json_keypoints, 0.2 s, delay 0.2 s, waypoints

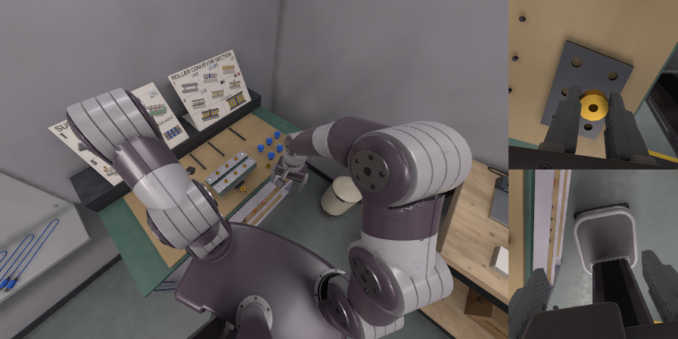R 348 36 1063, 0 0 -100, 0 -100 0, 94. L 147 378 982, -2 0 -100, -19 -98 0, 27. Base. Camera 6 29 1635, 51 21 -83, 38 -92 0
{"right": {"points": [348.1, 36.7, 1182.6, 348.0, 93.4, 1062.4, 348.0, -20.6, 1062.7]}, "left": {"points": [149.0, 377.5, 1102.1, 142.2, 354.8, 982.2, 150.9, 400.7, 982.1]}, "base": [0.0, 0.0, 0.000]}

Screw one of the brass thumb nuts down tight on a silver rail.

{"right": {"points": [347.4, 36.4, 1182.3, 347.3, 93.3, 1062.2, 347.3, -20.7, 1062.3]}, "left": {"points": [190.4, 353.7, 1112.3, 188.8, 342.8, 992.3, 189.6, 363.2, 992.2]}}
